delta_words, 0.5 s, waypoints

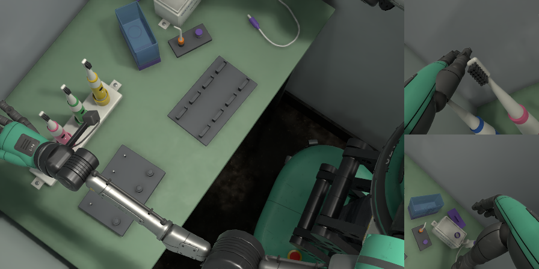R 35 954 614, 0 100 0, -91 0 42, 96, tips 15 -12 123, 21 106 124, 4 106 125, -13 107 122, -28 104 102. L -371 1127 292, -43 88 20, 79 47 -38, 29, tips 55 -104 74, 27 -143 97, 4 -153 102, -17 -145 97, -40 -123 85. Base. Camera 1309, 1 97 26, 100 -2 0

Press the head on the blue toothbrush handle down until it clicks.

R left 4 down 2 tipaway 0 L left 4 up 21 near 3 tipaway 0 open 1m500500500r500501501l500501500 B500500500
